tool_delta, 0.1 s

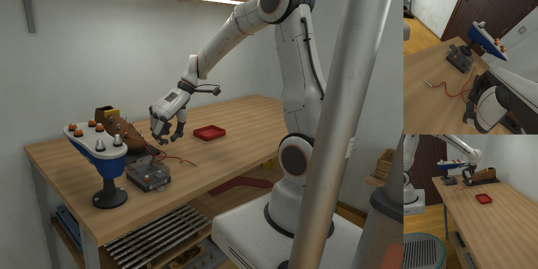R -102 403 905, -6 99 8, -71 1 -70, 2, tips 24 50 154, 26 84 157, 8 61 105, -14 57 94, -30 55 84. Base. Camera 445, 2 37 93, 100 -4 0

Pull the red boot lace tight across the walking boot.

R503503515499501494501t500500500i499500499m501500500r500500500l500500500 B500500500
